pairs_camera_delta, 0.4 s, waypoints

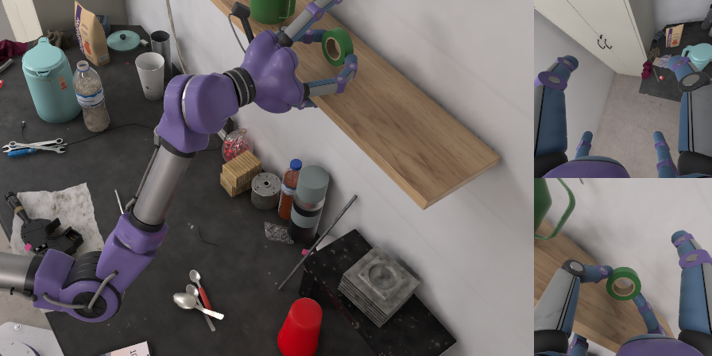R 114 -221 900, 82 -41 40, 57 67 -48, 55, tips 0 -37 178, 116 0 177, 0 38 177, -115 0 177. L -1103 -633 1117, 6 -7 100, 100 3 -6, 195, tips 0 110 179, 110 0 179, 0 -110 179, -110 0 179. Camera 1268, 7 -62 -78

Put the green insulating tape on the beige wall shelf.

R: position x=+2 y=+5 z=+9 rotation rx=+0.1 ry=+0.1 rz=+0.1 grip=-15 thumb thumb_x=+0 thumb_y=+14 thumb_z=-5 middle middle_x=-2 middle_y=-20 middle_z=-8 ring ring_x=+0 ring_y=+0 ring_z=+0 | L: position x=+0 y=+0 z=+0 rotation rx=+0.0 ry=+0.0 rz=+0.0
